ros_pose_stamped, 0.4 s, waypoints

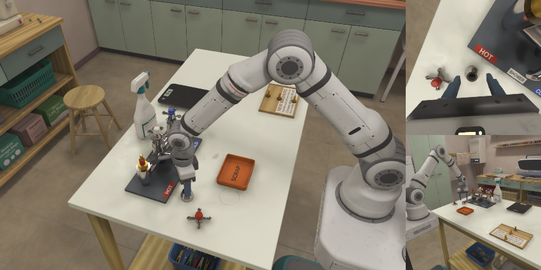R 600 101 62, 1 0 -100, 63 -78 1, 60. Base. Camera 279 728 900, 28 -70 -66, -93 -36 -1
pose: {position: {x: 0.5998, y: 0.1012, z: 0.0616}, orientation: {x: 0.943, y: 0.334, z: 0.005, w: 0.004}}
gripper: {position: 0.0604}
base: {forward: 0.0000, left: 0.0000, turn_left: 0.000}

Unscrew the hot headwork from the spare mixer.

pose: {position: {x: 0.7076, y: 0.1017, z: 0.1718}, orientation: {x: 0.873, y: 0.488, z: 0.004, w: 0.002}}
gripper: {position: 0.0454}
